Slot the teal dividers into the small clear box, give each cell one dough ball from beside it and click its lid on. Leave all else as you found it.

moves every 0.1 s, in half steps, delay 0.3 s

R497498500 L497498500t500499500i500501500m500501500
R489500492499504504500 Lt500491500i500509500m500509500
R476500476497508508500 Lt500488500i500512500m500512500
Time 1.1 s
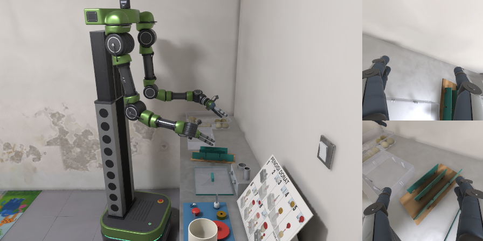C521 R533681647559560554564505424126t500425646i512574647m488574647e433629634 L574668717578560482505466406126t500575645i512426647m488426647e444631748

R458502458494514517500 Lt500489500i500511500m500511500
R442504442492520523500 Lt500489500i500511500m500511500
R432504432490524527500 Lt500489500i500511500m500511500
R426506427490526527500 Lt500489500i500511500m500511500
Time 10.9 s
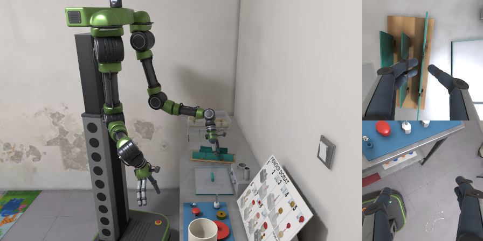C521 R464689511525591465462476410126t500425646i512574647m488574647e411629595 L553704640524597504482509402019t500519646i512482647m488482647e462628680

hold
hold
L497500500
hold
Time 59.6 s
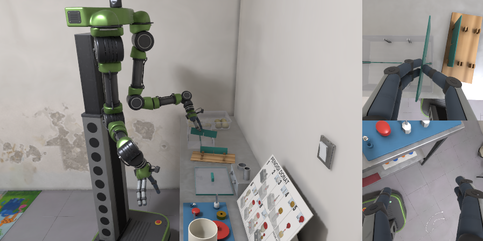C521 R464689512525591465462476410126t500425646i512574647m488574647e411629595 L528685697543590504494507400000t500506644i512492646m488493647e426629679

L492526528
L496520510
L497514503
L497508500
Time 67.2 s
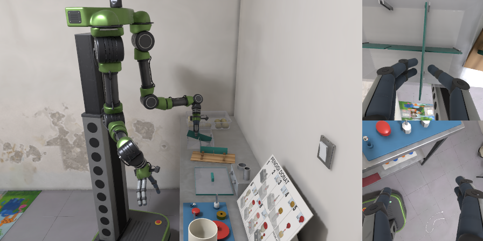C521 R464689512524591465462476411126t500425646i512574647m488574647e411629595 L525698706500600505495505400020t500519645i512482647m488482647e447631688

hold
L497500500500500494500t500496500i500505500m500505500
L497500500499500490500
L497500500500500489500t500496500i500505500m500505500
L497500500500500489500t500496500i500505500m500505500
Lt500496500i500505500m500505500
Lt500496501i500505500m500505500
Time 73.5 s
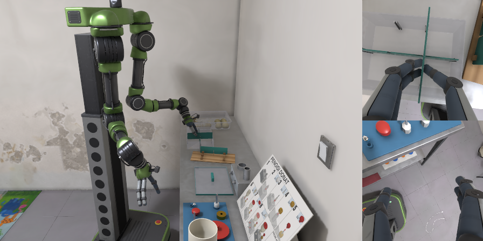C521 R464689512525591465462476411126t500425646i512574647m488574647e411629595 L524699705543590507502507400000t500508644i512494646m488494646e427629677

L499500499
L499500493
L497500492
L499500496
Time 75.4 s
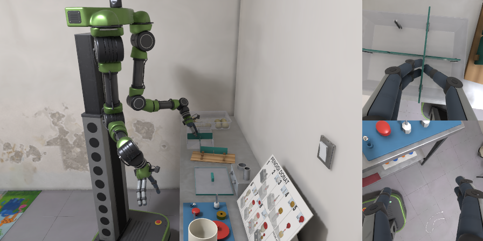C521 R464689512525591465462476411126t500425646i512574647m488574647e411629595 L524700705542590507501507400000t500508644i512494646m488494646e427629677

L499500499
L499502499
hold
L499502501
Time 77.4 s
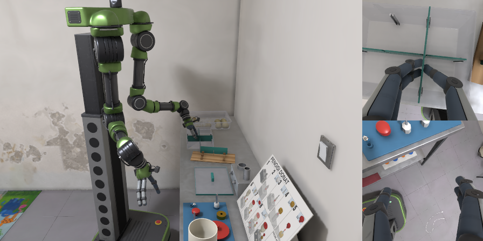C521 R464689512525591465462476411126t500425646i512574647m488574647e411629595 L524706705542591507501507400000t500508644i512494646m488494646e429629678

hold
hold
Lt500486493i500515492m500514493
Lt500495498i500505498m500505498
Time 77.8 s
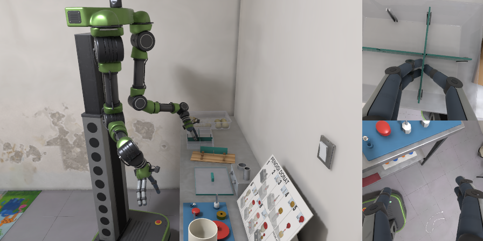C521 R464689512525591465462476411126t500425646i512574647m488574647e411629595 L524708705542591507501507400000t500508644i512494646m488494646e429630678

Lt500501500i500499500m500499500
Lt500502500i500498500m500498500
Lt500503500i500497500m500497500
Lt500504500i500496500m500496500
Lt500508500i500491500m500491500
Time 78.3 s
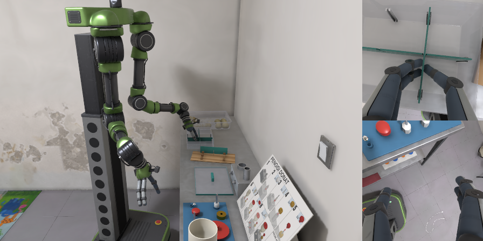C521 R464689512525591465462476411126t500425646i512574647m488574647e411629595 L524708705542591507501507400000t500510645i512492646m488493646e429630678

hold
hold
hold
hold
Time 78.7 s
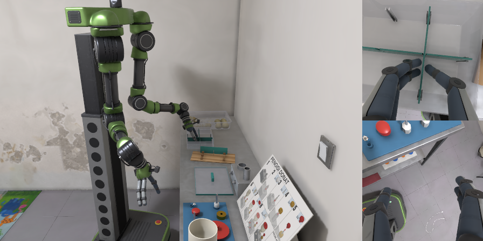C521 R464689512525591465462476411126t500425646i512574647m488574647e411629595 L524708705542591507501507400013t500516645i512486646m488486646e429630678

L499494501
L499486501m500499500
L499472501
L500456500
L507430493499502501500
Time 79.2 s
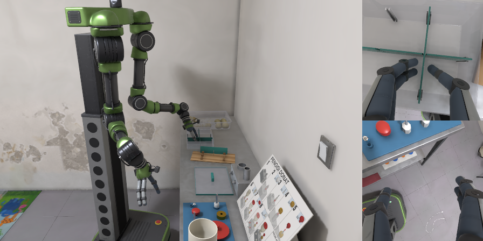C521 R464689512525591465462476411126t500425646i512574647m488574647e411629595 L524708705542591507501507400019t500519645i512483646m488483646e429630678

L516414479497504506500
L538424450496510513500
L559450421494516520500
L572476397493520521500
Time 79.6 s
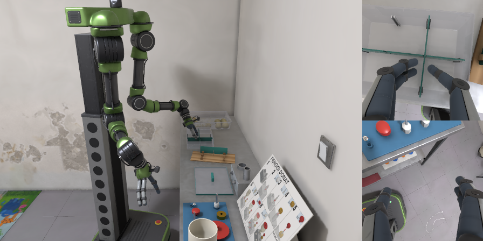C521 R464689512525591465462476411126t500425646i512574647m488574647e411629595 L525700705542591507501507400020t500519645i512483646m488482646e428629678

L571488384493520516500
L558496377497518500500
L544498374500516486500
L528506387500514477500
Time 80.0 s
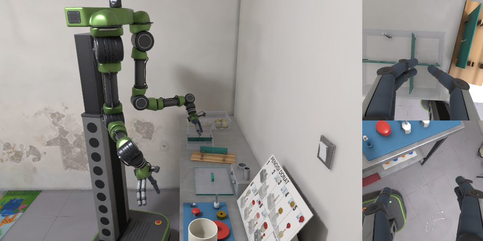C521 R464689512525591465462476411126t500425646i512574647m488574647e411629595 L534692692532595501492504400020t500519645i512483646m488482646e437631684

L518510408500510477500
L510516439500506483500
L507518465
L503516483
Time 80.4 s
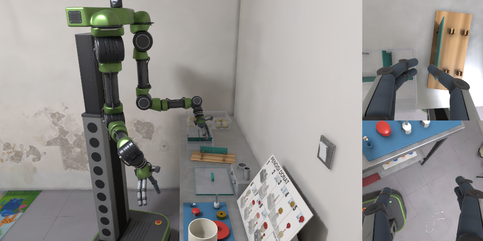C521 R464689512524591465462476411126t500425646i512574647m488574647e411629595 L542692672538593498483505402020t500519645i512483646m488482646e438631686

L501510493
L500504497
hold
hold
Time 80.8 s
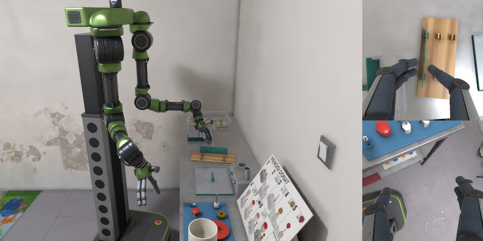C521 R464689512525591465462476411126t500425646i512574647m488574647e411629595 L543694665543590498482506402020t500519645i512483646m488482646e438631686

hold
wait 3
L499520499
L499542499
L500556497
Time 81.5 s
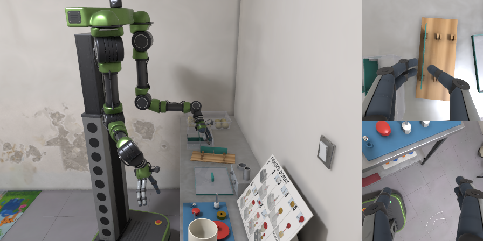C521 R464689512525591465462476411126t500425646i512574647m488574647e411629595 L544695665543590498482506402020t500519645i512483646m488482646e438631686

L499552499
L499540499
L497526500
L499516501
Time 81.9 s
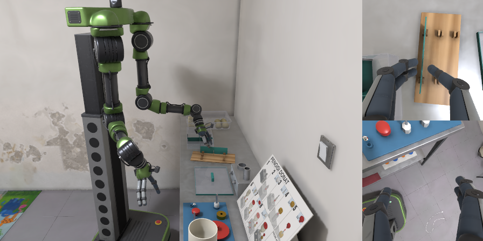C521 R464689512525591465462476410126t500425646i512574647m488574647e411629595 L544703665543590498482506402020t500519645i512483646m488482646e439631686

L499508501
hold
hold
hold
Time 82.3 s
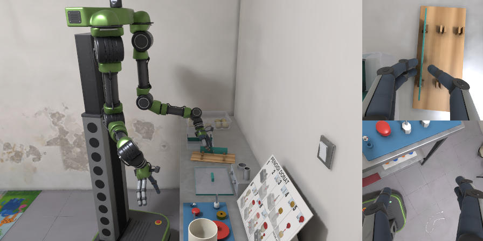C521 R464689512525591465462476411126t500425646i512574647m488574647e411629595 L544706665543590498482506402020t500519645i512483646m488482646e440631686

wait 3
L497502500t500496500i500504500m500504500
hold
L499504501i500504500m500504500
Lt500496500i500504500m500504500
Li500504500m500504500
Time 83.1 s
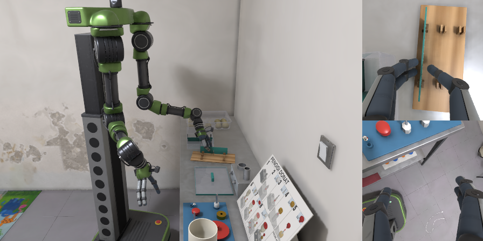C521 R464689512525591465462476411126t500425646i512574647m488574647e411629595 L544707665543590498482506402014t500516645i512485646m488484646e440631686

Lt500496500i500504500m500504500
Lt500496500i500505500m500505500
Li500505500m500505500
Lt500496500i500505500m500505500
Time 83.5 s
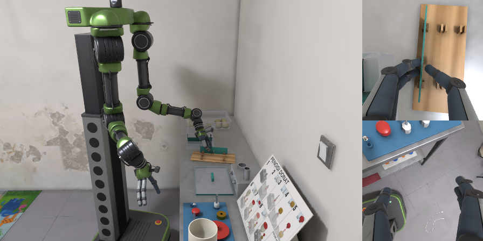C521 R464689512525591465462476411126t500425646i512574647m488574647e411629595 L544707665543590498482506402006t500512645i512489646m488489646e441631686

Lt500501500i500501500m500501500
L497484500t500492496i500506497m500506497
L499462501t500483491i500513493m500512493
L497428506t500478488i500516491m500516492
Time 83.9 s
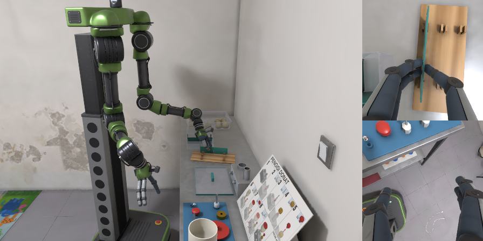C521 R464689512525591465462476411126t500425646i512574647m488574647e411629595 L544707665543590498482506402001t500510646i512493647m488492647e441631686

L496398513t500480489
L489392537500498500500i500516492
L477412571500496500500
L466446605500492500500
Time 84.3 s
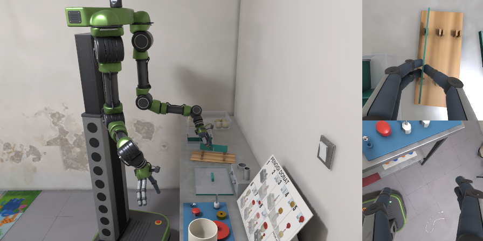C521 R464689512524591465462476411126t500425646i512574647m488574647e411629595 L544698665543590497482506402000t500508644i512494646m488494646e438631686

L459474626501492499500
L456492637503490500500
L456500640503490500500
L456504640501488501500
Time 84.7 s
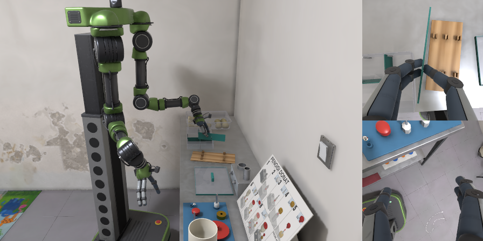C521 R464689512525591465462476410126t500425646i512574647m488574647e411629595 L539686680543590499485506401000t500508644i512494646m488494646e433630684

L455504639501488501500
L455504639503488500500
L455504639503490500500
L459508629503490500500
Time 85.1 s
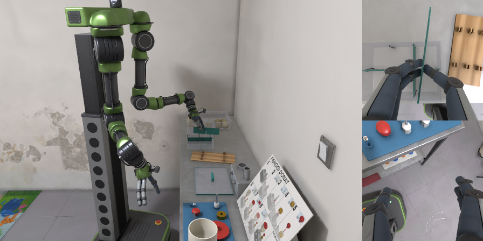C521 R464689512525591465462476410126t500425646i512574647m488574647e411629595 L532686703543590501491506401000t500508644i512494646m488494646e433630681

L466514610
L475522576503494503500
L486526542
L493524516
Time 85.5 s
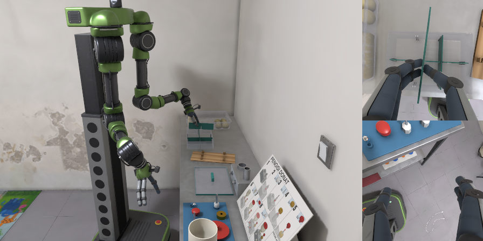C521 R464689512525591465462476410126t500425646i512574647m488574647e411629595 L525687724543590504496507400000t500508644i512494646m488494646e438631682

L499516504
L499508501
hold
hold
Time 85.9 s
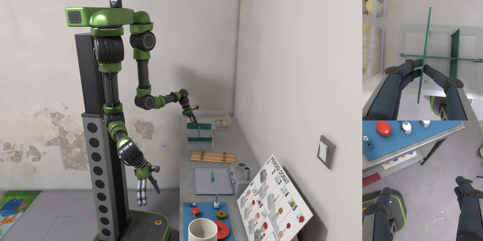C521 R464689512525591465462476411126t500425646i512574647m488574647e411629595 L524691730542591506497507400000t500508644i512494646m488494646e440631684

hold
L499500499
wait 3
L499502493499494490500
L499506484500490483500
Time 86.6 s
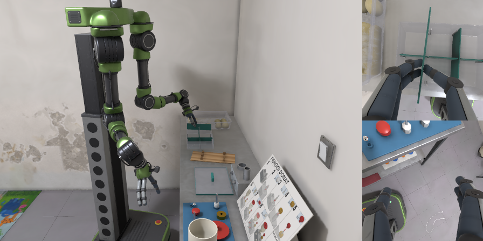C521 R464689512525591465462476411126t500425646i512574647m488574647e411629595 L524692730542591506498508400000t500508644i512494646m488494646e440631684

L499512484500490483500
L497512489
L494510497
L489506500
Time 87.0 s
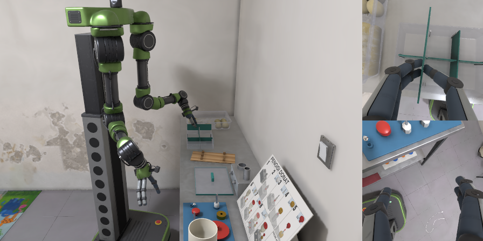C521 R464689512524591465462476411126t500425646i512574647m488574647e411629595 L524693728547588508502507400000t500508644i512494646m488494646e437630681

L490508501
L494514500
L497520500
L499520499
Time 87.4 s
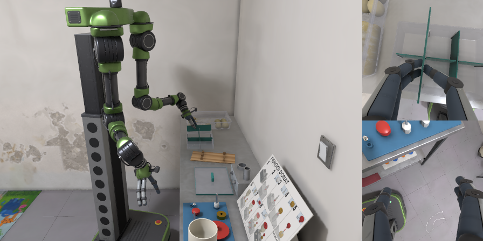C521 R464689512525591465462476411126t500425646i512574647m488574647e411629595 L523694728549587508503508400000t500508644i512494646m488494646e436630680

L499516499t500482490i500517491m500516492
hold
L500504497499500501500
L500502494
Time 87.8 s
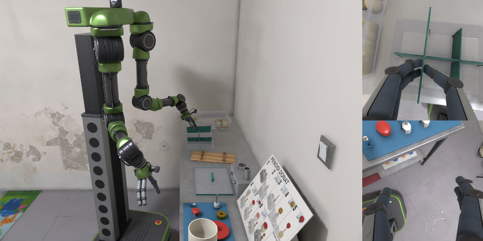C521 R464689512525591465462476411126t500425646i512574647m488574647e411629595 L523698728549587508503508400000t500508644i512494646m488494646e437630680

L500502492500500503500
L499502493
L500502497500500503500
L500502503
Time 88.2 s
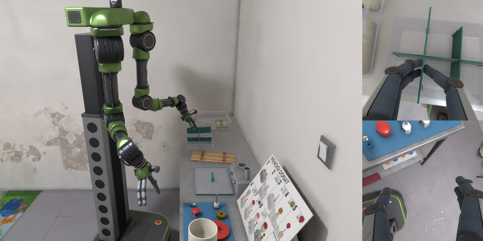C521 R464689512525591465462476411126t500425646i512574647m488574647e411629595 L523699727548587508503507400000t500508644i512494646m488494646e437630680

L499502507500500503500
L497502508
L499502504
L499500499
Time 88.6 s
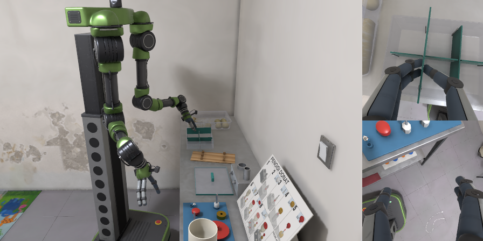C521 R464689512525591465462476411126t500425646i512574647m488574647e411629595 L523699727547588508503507400000t500508644i512494646m488494646e437630681

L499500493
L500500492
L499500496
L499502501
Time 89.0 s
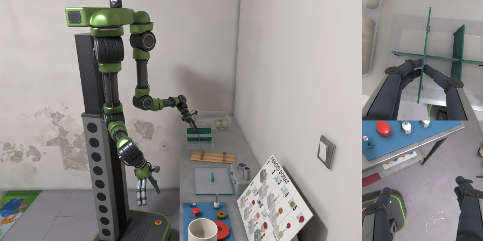C521 R464689512525591465462476411126t500425646i512574647m488574647e411629595 L523700727546588508503507400000t500508644i512494646m488494646e437630681

L499502507
L499502510
L499500504
L499500499
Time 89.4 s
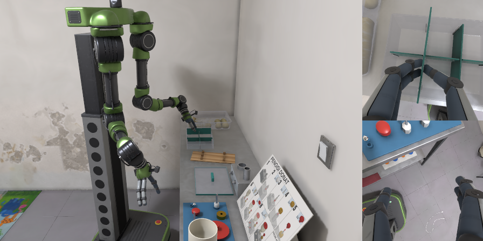C521 R464689512525591465462476411126t500425646i512574647m488574647e411629595 L523700727546588508503507400000t500508644i512494646m488494646e437630681

L499500493
L500500492
L499500496
L499500501500500503500
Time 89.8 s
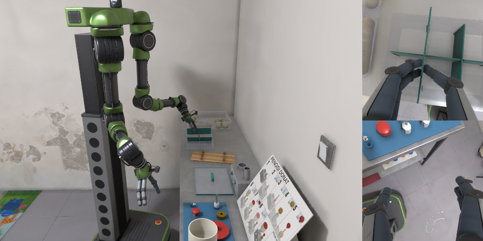C521 R464689512525591465462476411126t500425646i512574647m488574647e411629595 L523700727546588508503507400000t500508644i512494646m488494646e437631681

L497500506
L499500507
L500500503
L500500500
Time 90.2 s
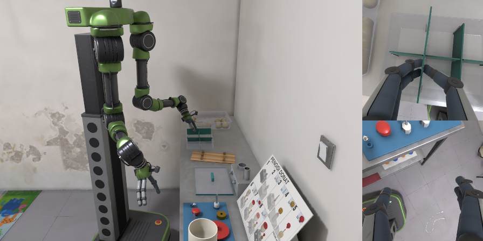C521 R464689512525591465462476411126t500425646i512574647m488574647e411629595 L523700727545589508503508400000t500508644i512494646m488494646e438631681

Lt500483491
hold
hold
hold
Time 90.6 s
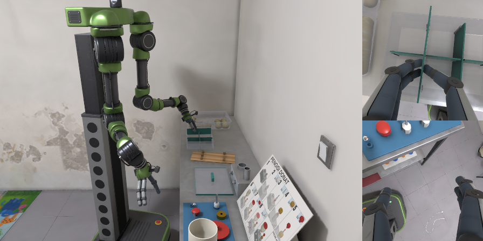C521 R464689512525591465462476411126t500425646i512574647m488574647e411629595 L524701727545589508503508400000t500508644i512494646m488494646e438631681

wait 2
L499500499499500504500
L499500499500500506500
L500500500500500506500
hold
L499500501500500503500
hold
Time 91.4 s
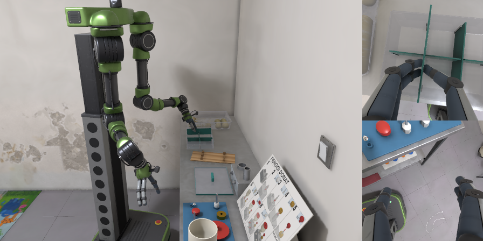C521 R464689512525591465462476411126t500425646i512574647m488574647e411629595 L524701727543590508503508400000t500508644i512494646m488494646e438631682

hold
hold
hold
hold
hold
